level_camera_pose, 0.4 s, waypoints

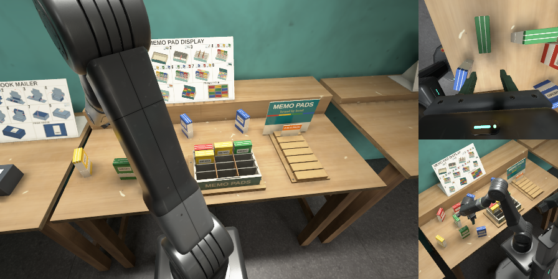R -252 555 499, 1 100 2, -7 -2 100, 54. Base. Head -6 44. Camera 698, 0 70 72, 100 0 0
R437639375501600502493498600054 B500500500 E500500

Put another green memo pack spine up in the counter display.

R417641373500600500496500600054
